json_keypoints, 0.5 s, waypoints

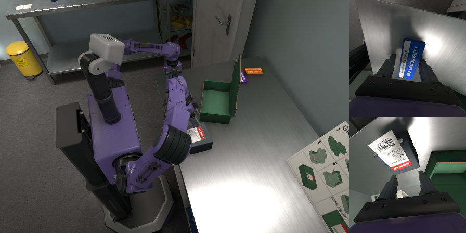R 402 -32 1052, 38 -20 -90, 31 95 -8, 57. L 418 372 915, -1 -14 -99, 100 -7 0, 62. Base. Camera 135 -602 1891, 17 58 -80, 95 -30 -2
{"right": {"points": [356.4, -7.5, 1160.2, 389.8, -68.2, 1055.0, 413.9, 4.5, 1048.8]}, "left": {"points": [420.0, 388.3, 1033.9, 459.6, 368.7, 915.0, 377.3, 374.7, 915.2]}, "base": [0.0, 0.0, 0.000]}

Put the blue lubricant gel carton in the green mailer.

{"right": {"points": [356.5, -7.5, 1160.0, 389.8, -68.2, 1054.7, 413.9, 4.5, 1048.5]}, "left": {"points": [420.3, 387.8, 1034.2, 456.9, 368.1, 915.3, 380.6, 374.3, 915.4]}, "base": [0.1, 0.0, -0.001]}
